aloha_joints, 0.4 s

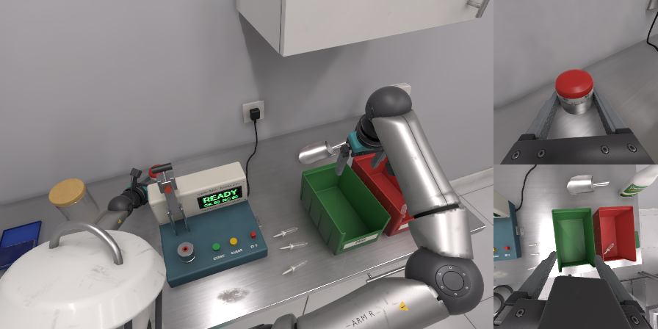R joints 17 112 4 83 102 -97 2, 315 -537 282, 27 -16 -95, -19 -98 11, 75. L joints 70 2 -77 32 -103 14 -9, 714 -51 18, 77 -48 -42, -52 -85 0, 61. Torso joints 238. Camera -69 -156 791, 68 -19 -71, -31 -95 -4
[1.217, 0.041, -1.343, 0.559, -1.793, 0.248, -0.156, 0.76, 0.300, 1.950, 0.067, 1.442, 1.779, -1.685, 0.037, 0.93, 0.238]

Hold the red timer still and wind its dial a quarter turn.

[1.291, 0.108, -1.437, 0.696, -1.945, 0.289, 0.127, 0.69, 0.299, 1.951, 0.068, 1.441, 1.780, -1.685, 0.036, 0.93, 0.237]
